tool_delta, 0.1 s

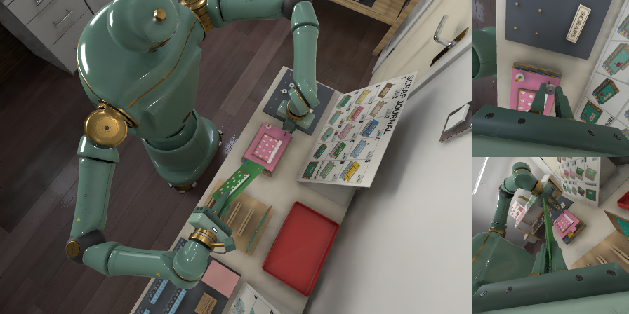R -27 716 113, 42 34 84, 60 59 -54, 8. L 186 826 377, -1 100 0, 87 1 -50, 18. Base. Camera 920, 0 95 31, 100 0 0

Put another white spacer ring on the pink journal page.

R500500500500500500493 L498500502500500500494 B500500500
